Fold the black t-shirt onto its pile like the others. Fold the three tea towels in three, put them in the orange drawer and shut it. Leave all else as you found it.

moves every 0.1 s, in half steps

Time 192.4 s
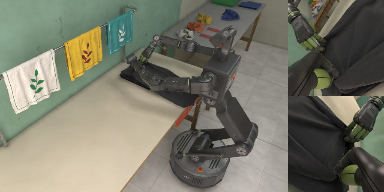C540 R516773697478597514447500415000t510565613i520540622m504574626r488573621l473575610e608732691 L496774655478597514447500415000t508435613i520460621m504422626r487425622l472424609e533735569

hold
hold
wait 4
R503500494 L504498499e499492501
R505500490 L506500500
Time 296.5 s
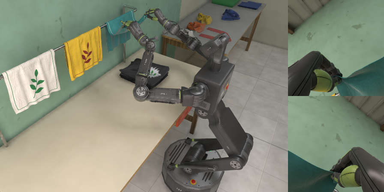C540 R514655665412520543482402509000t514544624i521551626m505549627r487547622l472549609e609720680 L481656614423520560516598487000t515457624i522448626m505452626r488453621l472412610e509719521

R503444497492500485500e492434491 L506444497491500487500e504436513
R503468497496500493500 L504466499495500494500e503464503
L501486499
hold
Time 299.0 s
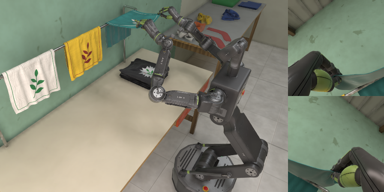C540 R539650649413526543477403512000t514544624i522551626m505549627r487547622l472549609e630710665 L507650598424526560520597484000t515456624i522448626m505452626r488453621l472412610e532710508

B435500499
B435500500
B435501500
B437501500
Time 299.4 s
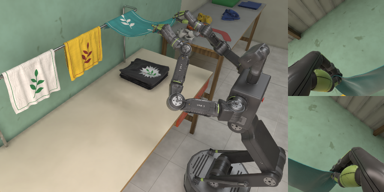C540 R564650634413526543477403512000t514544624i522551626m505549627r488547622l472549609e654710650 L531650582424526560520597484000t515456624i522448626m505452626r488453621l472412610e556710493

B441500500
B448500500
B454500499
B463500499
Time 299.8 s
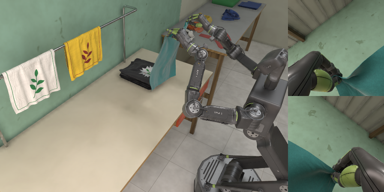C540 R583650622413526543477403512000t514544624i522551626m505549627r488547622l472549609e674710637 L550650570424526560520597484000t515456624i522448626m505452626r488453621l472412610e576710480

B473500500
B484500500
hold
hold
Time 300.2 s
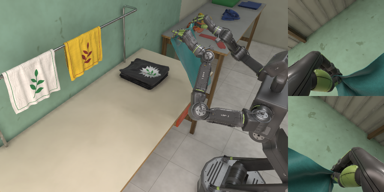C540 R588649618413526543477403511000t514544624i522551626m505549627r488547622l472549609e681710633 L556650567424526560520597484000t515456624i522448626m505452626r488453621l472412610e583710476

hold
hold
hold
hold
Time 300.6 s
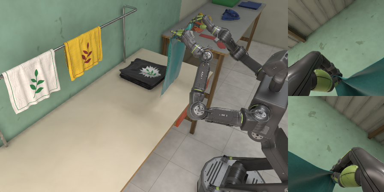C540 R587650619413526543477403512000t514544624i522551626m505549627r488547622l472549609e681710633 L555651568424526560520597484000t515456624i522448626m505452626r488453621l472412610e583710476

hold
hold
R500498500 L500498500
R501498499
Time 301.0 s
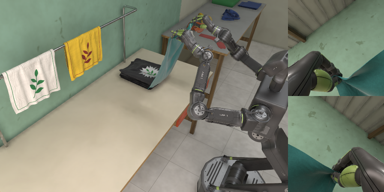C540 R587650619413526543477403512000t514544624i522551626m505549627r488547622l472549609e681710633 L555651568424526560520597484000t515456624i522448626m505452626r488453621l472412610e583710476

hold
hold
hold
hold
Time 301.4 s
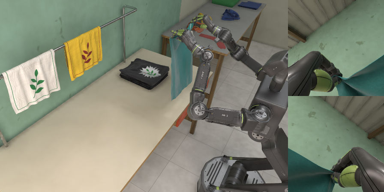C540 R587650619413526543477403512000t514544624i522551626m505549627r487547622l472549609e681710633 L555650567424526560520597484000t515456624i522448626m505452626r488453621l472412610e583710476

hold
hold
hold
hold
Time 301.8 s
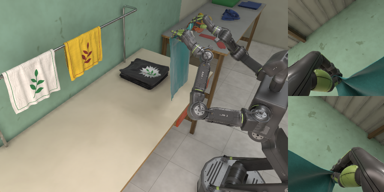C540 R587650619413526543477403512000t514544624i522551626m505549627r487547622l472549609e681710633 L555650567424526560520597484000t515456624i522448626m505452626r488453621l472412610e583710476

hold
hold
hold
hold
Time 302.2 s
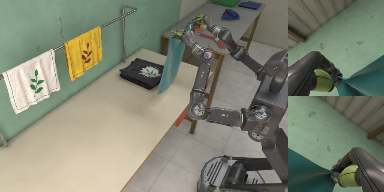C540 R587650619413526543477403512000t514544624i522551626m505549627r487547622l472549609e681710633 L555650567424526560520597484000t515456624i522448626m505452626r488453621l472412610e583710476

hold
hold
hold
hold
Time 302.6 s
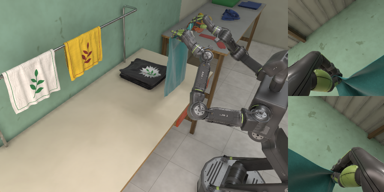C540 R587650619413526543477403512000t514544624i522551626m505549627r488547622l472549609e681710633 L555650567424526560520597484000t515456624i522448626m505452626r488453621l472412610e583710476

hold
hold
hold
hold
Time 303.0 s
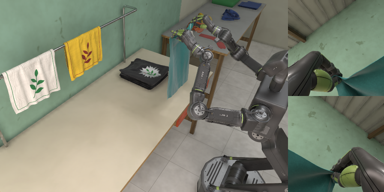C540 R587650619413526543477403512000t514544624i522551626m505549627r488547622l472549609e681710633 L555650567424526560520597484000t515456624i522448626m505452626r488453621l472412610e583710476

hold
hold
hold
hold
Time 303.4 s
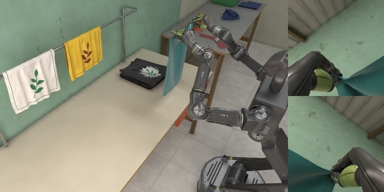C540 R587650619413526543477403512000t514544624i522551626m505549627r487547622l472549609e681710633 L555650567424526560520597484000t515456624i522448626m505452626r488453621l472412610e583710476

hold
hold
hold
hold
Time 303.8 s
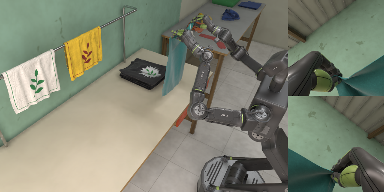C540 R587650619413526543477403512000t514544624i522551626m505549627r487547622l472549609e681710633 L555650567424526560520597484000t515456624i522448626m505452626r488453621l472412610e583710476

hold
hold
hold
hold
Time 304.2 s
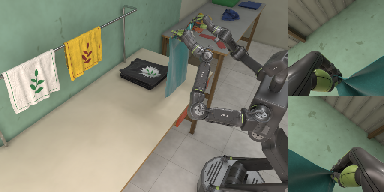C540 R587650619413526543477403512000t514544624i522551626m505549627r487547622l472549609e681710633 L555650567424526560520597484000t515456624i522448626m505452626r488453621l472412610e583710476

hold
hold
hold
hold
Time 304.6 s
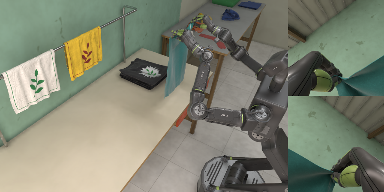C540 R587650619413526543477403512000t514544624i522551626m505549627r488547622l472549609e681710633 L555650567424526560520597484000t515456624i522448626m505452626r488453621l472412610e583710476

hold
hold
hold
hold
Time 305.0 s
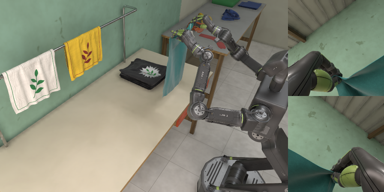C540 R587650619413526543477403512000t514544624i522551626m505549627r487547622l472549609e681710633 L555650567424526560520597484000t515456624i522448626m505452626r488453621l472412610e583710476

hold
hold
hold
hold
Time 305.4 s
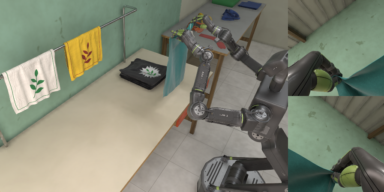C540 R587650619413526543477403512000t514544624i522551626m505549627r487547622l472549609e681710633 L555650567424526560520597484000t515456624i522448626m505452626r488453621l472412610e583710476

hold
hold
hold
hold
hold
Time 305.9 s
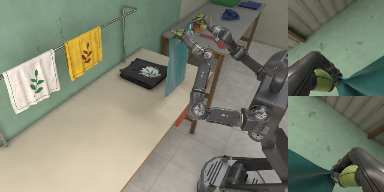C540 R587650619413526543477403512000t514544624i522551626m505549627r487547622l472549609e681710633 L555650567424526560520597484000t515456624i522448626m505452626r488453621l472412610e583710476

hold
hold
hold
hold
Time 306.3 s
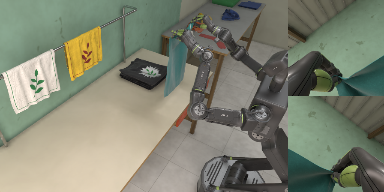C540 R587650619413526543477403512000t514544624i522551626m505549627r487547622l472549609e681710633 L555650567424526560520597484000t515456624i522448626m505452626r488453621l472412610e583710476

hold
hold
hold
R494504505499500499500 L493504504499500499500
R483510511497500494500 L481510509496500496500
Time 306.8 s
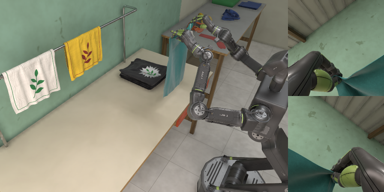C540 R587650619414526543476404512000t514544624i522551626m505549627r487547622l472549609e681710633 L554651568424526560521596483000t515456624i522448626m505452626r488453621l472412610e583710476

R471518518496500490500 L470520517493500490500
R464526522494500487500 L462526521492500488500
R465532524494500487500 L462530521491500490500
R466534523494500487500 L464534520491498487500
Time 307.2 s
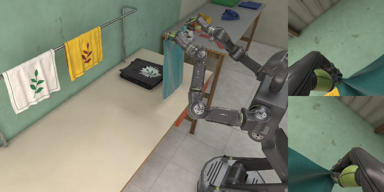C540 R579656624416536542468407516000t514545624i522551626m505549627r487547622l472549609e679710631 L546657572427536558528593478000t515456624i522448626m505452626r488453621l472412610e583711478

R469538520492500485500 L470538517491500487500
R472542517492500485500 L472542517489500488500
R475544514494500487500e496504498 L475544517491500490500e501504507
R480546513494500487500 L479546516492500488500e500504503
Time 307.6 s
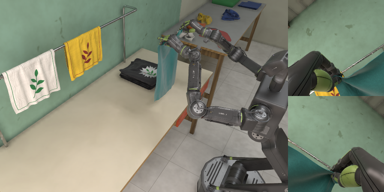C540 R572666628421547539458412521000t514545624i522552626m505549627r488547622l472549609e677711630 L539667576431547555537588471000t515456624i522448626m505452626r488453621l472412610e583712480

R488548511494500484500 L485546508491500487500
R497550503492500483500 L499548501489500485500
R516544491491500484500 L515544489487500485500
R531536480491500484500 L531538480488500487500
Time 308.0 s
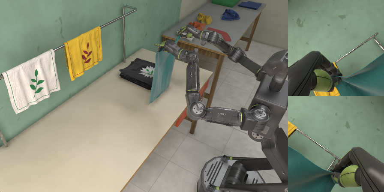C540 R571678629427558536448419526000t514545623i522552626m505550627r488547622l472549609e678713631 L538679577436559550546581464000t515456624i522448626m505452626r488453621l472412610e583713479

R538532476494500484500 L538534476491500487500
R538534476494500484500 L538536476489500485500
R536538478492500485500 L536536478488500487500
R535536476492500485500 L535536479489500488500
